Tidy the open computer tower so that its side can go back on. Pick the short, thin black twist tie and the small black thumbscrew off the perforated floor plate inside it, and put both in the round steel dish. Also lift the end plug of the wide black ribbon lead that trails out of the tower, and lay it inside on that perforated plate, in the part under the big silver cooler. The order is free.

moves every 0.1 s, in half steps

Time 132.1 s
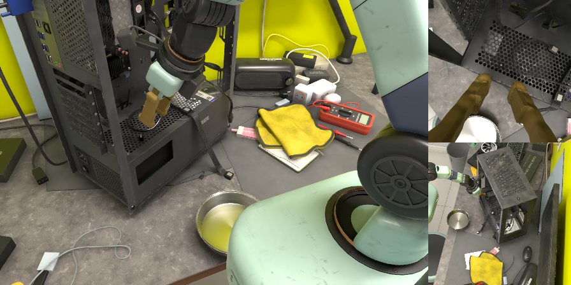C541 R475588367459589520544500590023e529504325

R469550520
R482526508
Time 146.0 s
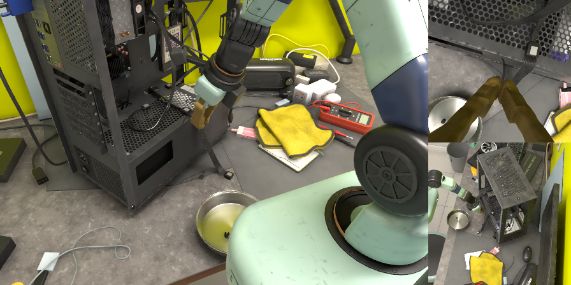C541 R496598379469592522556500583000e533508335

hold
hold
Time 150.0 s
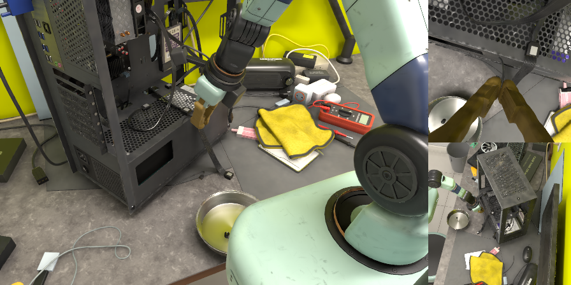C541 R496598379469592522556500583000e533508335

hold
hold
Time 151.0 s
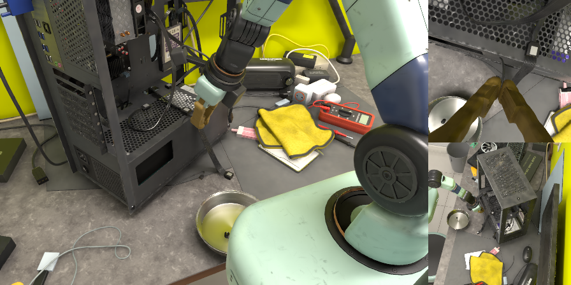C541 R496598379469592522556500583000e533508335

hold
R512498475492506493500
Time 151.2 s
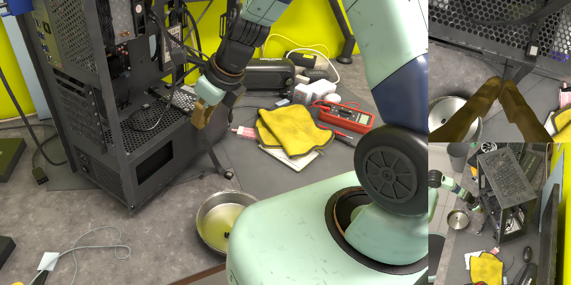C541 R496598378469593521556500583000e533508335

R526500450484512485500
R536512435480514479500
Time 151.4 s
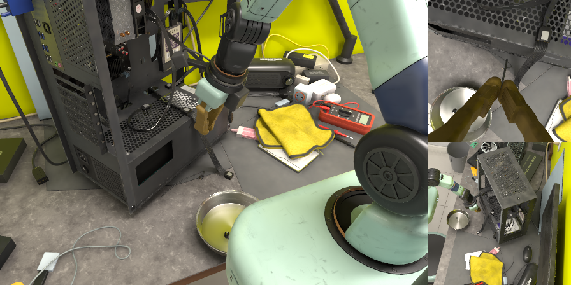C541 R499598372476596517560501580000e533506332

R544524431477516476500
R546534432474518473500
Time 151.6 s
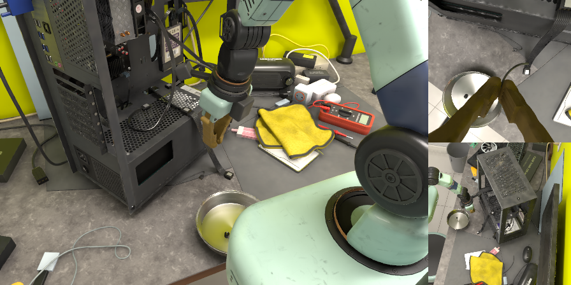C541 R504601365485598510565502576000e532506331

R548540433474518473500
R548542433474518473500
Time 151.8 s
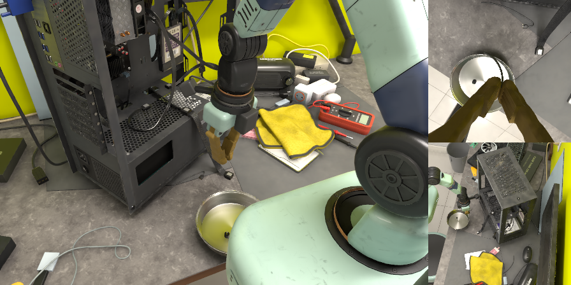C541 R509606358495600501570502571000e531507331

R547542430474516473500
R545550434475516475500
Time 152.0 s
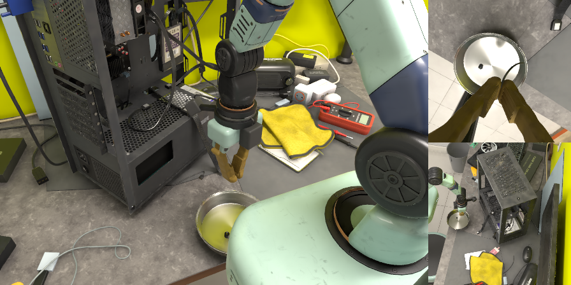C541 R514611350505600492575501567000e528508332

R540562443479516477500
R525576463487510484500
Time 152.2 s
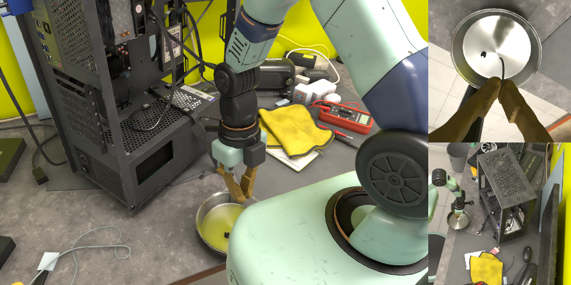C541 R518618345512598485578500562000e525513336

R511584483494504493500
R503570497
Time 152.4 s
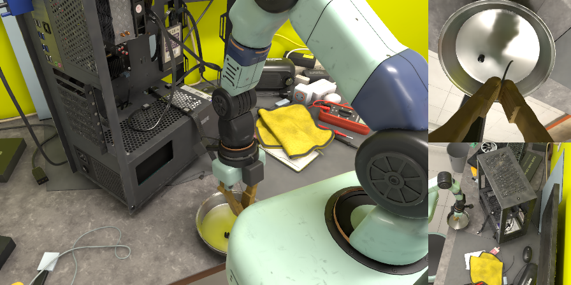C541 R519627344514598483579500562000e521520340

R502548501499500502526
R500524500
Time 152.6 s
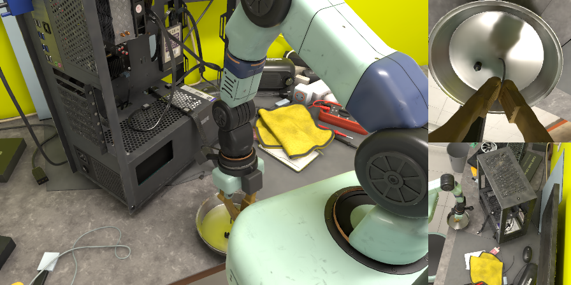C541 R519631344513598483579500562000e520525342

hold
hold
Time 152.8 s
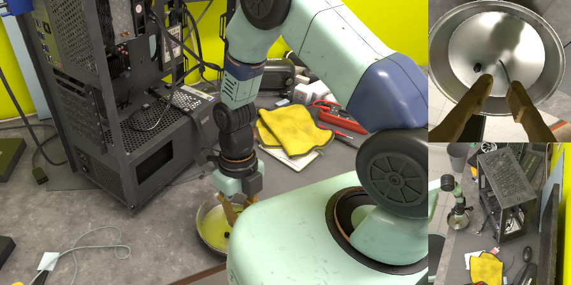C541 R519632344513598483579500562025e520525343

hold
hold
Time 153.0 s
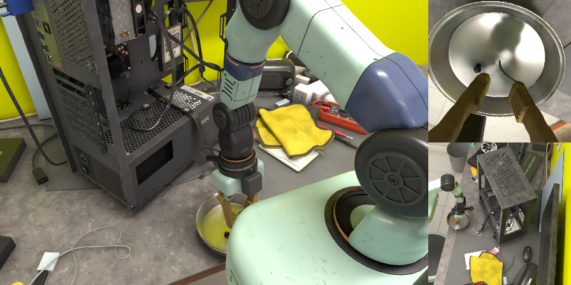C541 R519632344513598483579500562026e520525343

hold
hold
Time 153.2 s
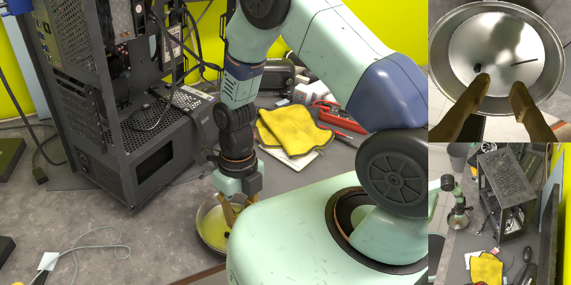C541 R519632344513598483579500562026e520525342

hold
hold
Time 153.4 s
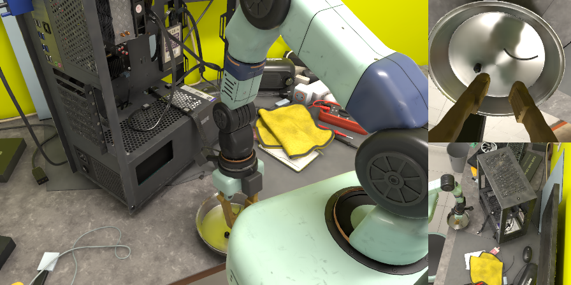C541 R519632344513598483579500562026e520525343

R502476501500500500504
R502454507502498501506
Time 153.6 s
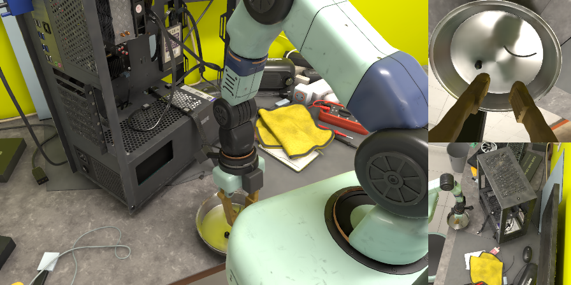C541 R519628344513598483579500562026e520524342

R498452533506494507500
R494466564512488513500
